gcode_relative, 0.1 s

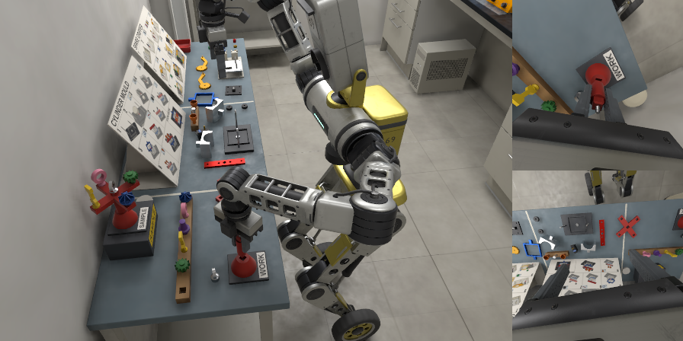R 360 -181 362, 0 0 -100, 0 100 0, 110. L 418 268 105, 0 -1 -100, -59 81 -1, 23. Base. Camera 511 887 915, -17 -72 -67, -96 26 -4

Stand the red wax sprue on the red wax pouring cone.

T2 G91 G1 X-1.1 Y0.3 Z-3.1 A0.5 B-0.2 C0.0 S0.1
